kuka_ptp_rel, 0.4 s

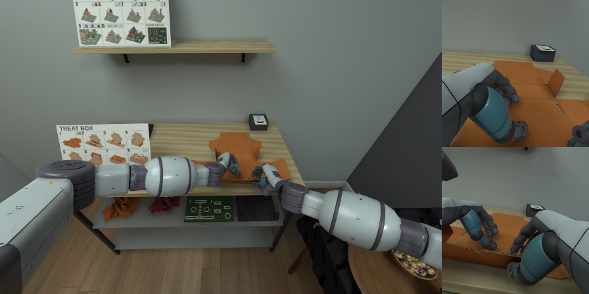R joints 46 56 -69 112 -7 -40 105, 658 -173 48, 38 40 -84, 93 -16 34, 13, tips 21 40 152, 29 79 153, 6 67 154. L joints 75 27 -100 89 2 -43 132, 760 -92 25, 25 -57 -78, -96 -21 -16, 43, tips 25 -28 153, 30 -91 155, 7 -91 154. Torso joints 557. Base. Camera 126 0 706, 76 -1 -65, -1 -100 0

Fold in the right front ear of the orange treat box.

R: PTP_REL {A1 3.70, A2 2.89, A3 -1.27, A4 2.55, A5 4.68, A6 -0.37, A7 -2.05}
R: GRIP(16.6)
R: SET_thumb({thumb_x -0.4, thumb_y -4.6, thumb_z 1.1})
R: SET_index({index_x 0.0, index_y 1.6, index_z 0.0})
R: SET_middle({middle_x -0.2, middle_y 4.5, middle_z 1.5})
L: PTP_REL {A1 -0.16, A2 -0.09, A3 0.04, A4 -0.25, A5 -0.10, A6 0.14, A7 0.02}
L: GRIP(44.8)
